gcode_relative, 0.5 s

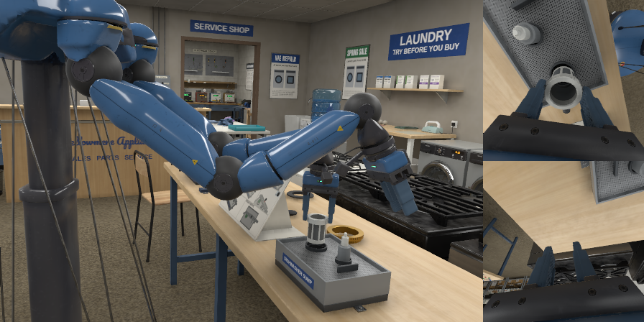R 747 -308 272, 46 -6 -89, -12 98 -13, 32. L 630 -58 161, -1 0 -100, -96 28 1, 58. Base. Camera 354 -1094 510, 5 98 -19, 100 -5 4

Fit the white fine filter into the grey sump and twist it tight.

T2 G91 G1 X1.3 Y0.0 Z-24.5 A-0.3 B-0.4 C0.0 S51.0
